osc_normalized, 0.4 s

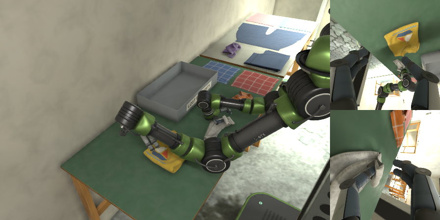R 471 -139 50, -40 -77 -50, -23 -45 86, 35, tips 0 -27 145, 12 26 146, -12 26 147. L 563 404 266, -20 -31 -93, 83 -56 1, 75, tips 0 46 145, 12 -46 147, -12 -45 146. Base. Camera 53 947 1004, 49 -61 -62, -80 -59 -4

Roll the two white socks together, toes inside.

[0.076, 0.152, 0.008, 0.000, 0.000, 0.000, 0.44, 0.000, 0.000, 0.000, 0.000, 0.000, 0.000, 0.000, 0.000, 0.000, 0.000, 0.000, 0.000, 0.000, 0.000, 0.000, -0.19, 0.000, 0.000, 0.000, 0.000, 0.000, 0.000, 0.000, 0.000, 0.000, 0.000, 0.000, 0.000]
